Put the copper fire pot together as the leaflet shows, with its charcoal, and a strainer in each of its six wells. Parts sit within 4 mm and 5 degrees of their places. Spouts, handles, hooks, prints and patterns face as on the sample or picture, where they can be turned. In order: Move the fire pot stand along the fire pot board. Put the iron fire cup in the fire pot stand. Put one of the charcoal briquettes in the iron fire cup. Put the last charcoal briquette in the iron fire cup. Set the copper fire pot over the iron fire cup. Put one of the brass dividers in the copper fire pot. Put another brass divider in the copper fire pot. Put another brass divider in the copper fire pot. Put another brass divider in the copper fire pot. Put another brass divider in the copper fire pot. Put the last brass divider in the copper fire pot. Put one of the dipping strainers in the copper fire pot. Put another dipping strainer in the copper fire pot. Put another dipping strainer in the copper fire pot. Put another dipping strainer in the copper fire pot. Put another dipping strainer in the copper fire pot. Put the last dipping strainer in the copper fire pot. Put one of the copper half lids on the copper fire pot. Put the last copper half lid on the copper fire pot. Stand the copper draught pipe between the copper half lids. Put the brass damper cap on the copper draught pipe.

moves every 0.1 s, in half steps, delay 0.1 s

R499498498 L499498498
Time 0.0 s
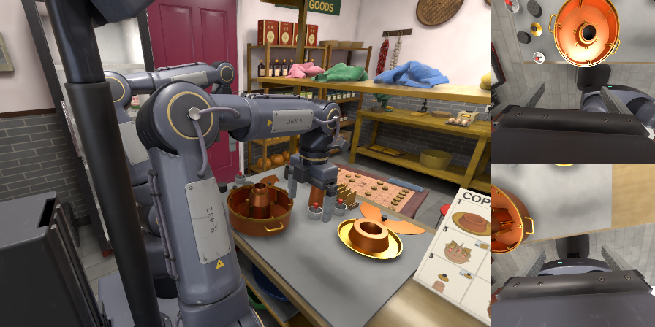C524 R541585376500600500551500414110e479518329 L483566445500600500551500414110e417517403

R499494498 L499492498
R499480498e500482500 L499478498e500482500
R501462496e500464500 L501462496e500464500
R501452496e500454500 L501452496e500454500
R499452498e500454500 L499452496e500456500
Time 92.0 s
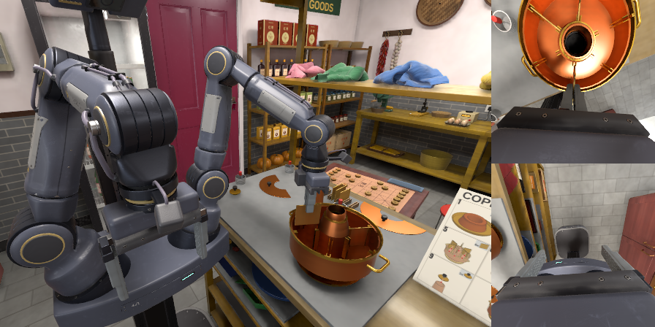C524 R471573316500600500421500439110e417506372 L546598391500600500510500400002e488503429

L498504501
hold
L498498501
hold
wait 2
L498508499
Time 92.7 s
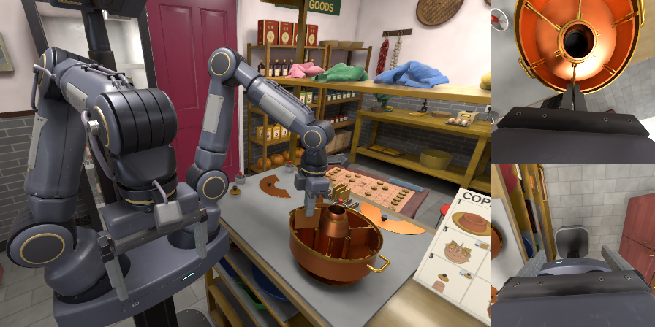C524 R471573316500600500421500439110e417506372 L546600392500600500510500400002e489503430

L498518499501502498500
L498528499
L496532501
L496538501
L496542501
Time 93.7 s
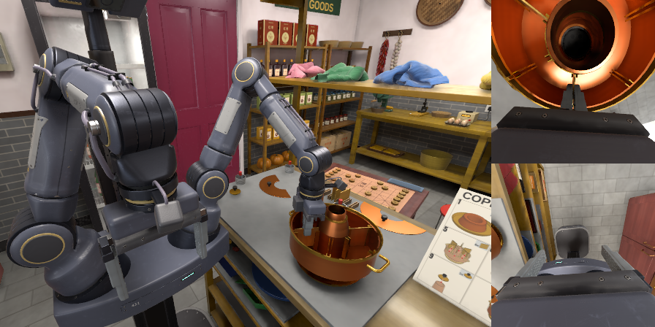C524 R471573316500600500421500439110e417506372 L546618391500600500509500400002e505511438

L496510499
hold
hold
L498498501
hold
hold
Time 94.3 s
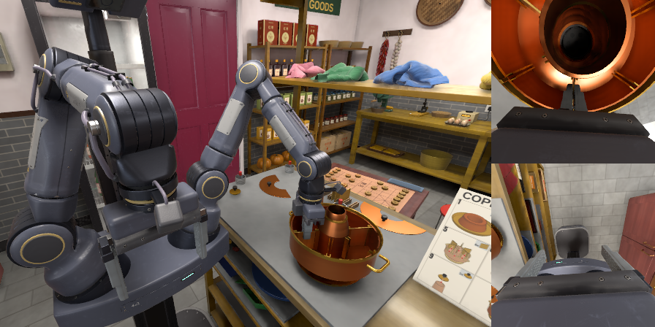C524 R471573316500600500421500439110e417506372 L546621391500600500509500400002e508512439

hold
hold
L497500503
hold
hold
L498498499
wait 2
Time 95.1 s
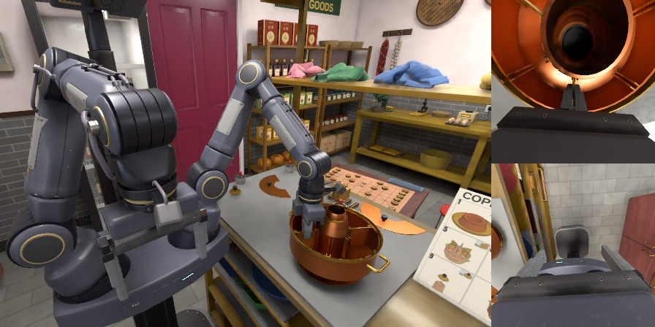C524 R471573316500600500421500439110e417506372 L546621391500600500509500400002e508512439

hold
L496498501500500500514
hold
hold
L498498499
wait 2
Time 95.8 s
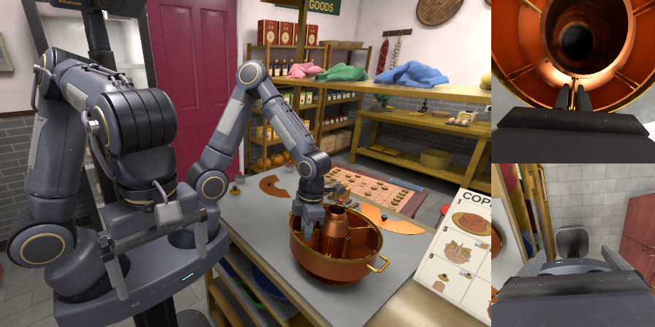C524 R471573316500600500421500439110e417506372 L546621391500600500509500400016e508512439

hold
L498482501
L497462503
L502438515500498500500
L506428531500496500497
L519438561500492500500
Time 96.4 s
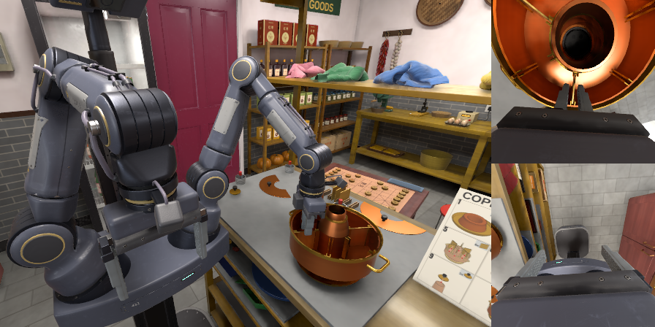C524 R471573316500600500421500439110e417506372 L546616392500600500509500400016e501509436

L529462584500490500500
L539478600500488500500
L543488601500486500500
L547494602500486500500
L550498600500486500500
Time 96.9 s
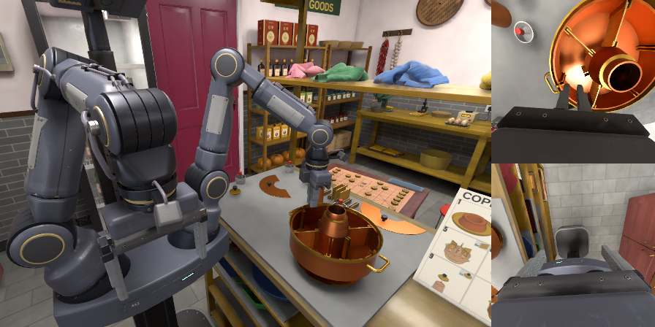C524 R471573316500600500421500439110e417506372 L555604413500600500519500402013e491504430

L553502595502486499500
L556506594502486499500
L559512590500486500500
L563514589500486500500e552540560
L566516586501486498500e552548562
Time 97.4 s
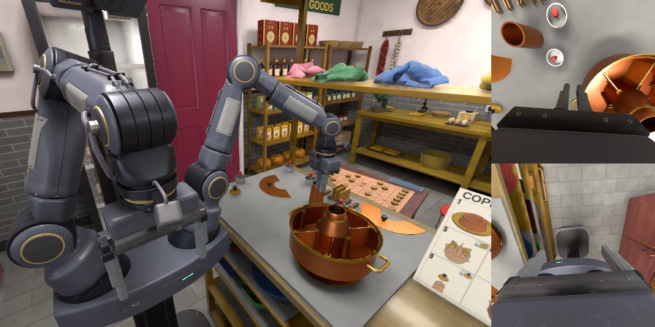C524 R471573316500600500421500439110e417506372 L568605435500600500529500404013e501509439

L568516585502486499500
L569518581502486499500
L573518576501486498500
L574518572501486498500
L578518573500486500500
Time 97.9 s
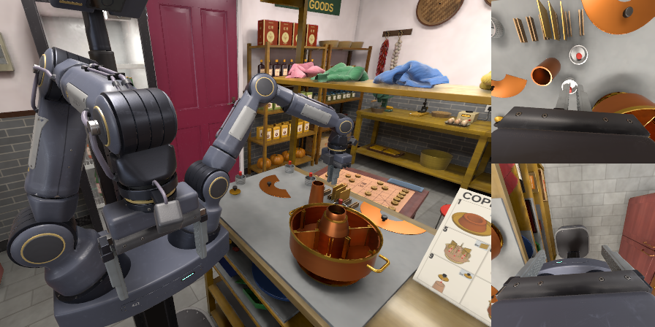C524 R471573316500600500421500439110e417506371 L588610459500600500542500409013e515523452

L581522569500486500500
L580528565501486498500e571602521
L564542548501488498500
L543554534502492499500
L524550517502496499500
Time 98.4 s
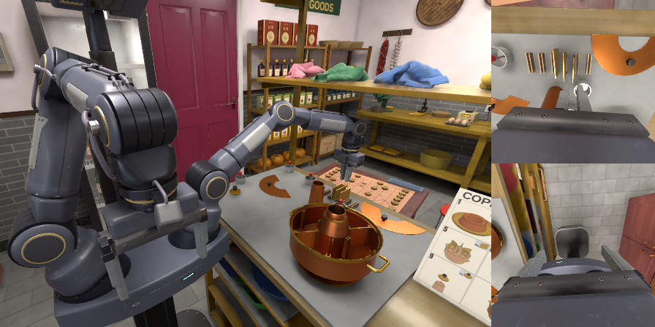C524 R471573316500600500421500439110e417506371 L608618476499600499553500415013e532546458

L509536505
L500522500
L496514499
L498506501
hold
